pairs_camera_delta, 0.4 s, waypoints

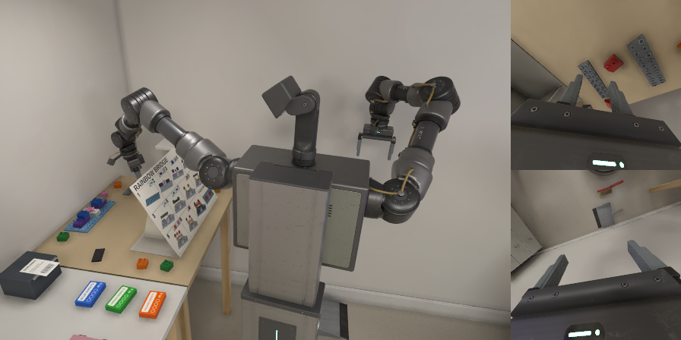R 479 -62 1442, -1 89 45, -95 -15 26, 110. L -503 49 1562, 21 88 43, -44 -31 84, 48. Base. Camera 833, 1 -89 -45

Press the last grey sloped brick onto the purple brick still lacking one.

R: position x=+0 y=+0 z=+0 rotation rx=+0.0 ry=+0.0 rz=+0.1 | L: position x=+79 y=-12 z=+38 rotation rx=+2.1 ry=+26.1 rz=+6.1 | base forward=+0 left=+0 turn_left=+0.0
